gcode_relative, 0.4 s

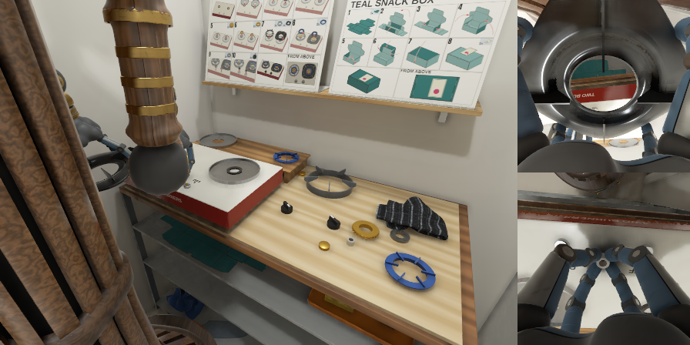R 413 -74 917, -1 0 -100, 92 39 -1, 16, tips 0 -18 178, 17 -1 179, 0 17 179, -19 0 178. L 296 127 982, 14 -10 -98, -17 98 -12, 195, tips 0 126 167, 127 0 167, 0 -127 168, -127 0 167. Base. Camera -374 -473 1362, 88 11 -47, 12 -99 -1

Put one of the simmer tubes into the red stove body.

T1 G91 G1 X-0.3 Y-0.4 Z-0.6 A0.0 B0.0 C0.0 S17.0
T1 M100 (thumb) 0.0 -7.8 3.6
T1 M100 (index) 13.0 -1.6 6.8
T1 M100 (middle) 1.4 12.1 6.0
T1 M100 (ring) -12.3 1.1 6.1
T2 M100 (thumb) 0.0 0.0 -0.9
